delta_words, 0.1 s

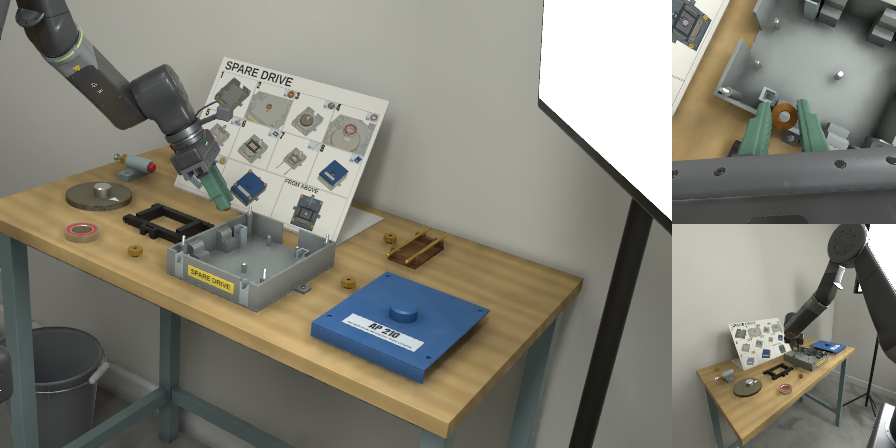R -146 611 1435, 53 85 -3, -7 1 -100, 24. Base. Camera 716, 4 41 91, 100 -9 0

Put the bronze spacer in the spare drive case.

R right 29 down 6 near 48 cw 8 close 24 B500500500
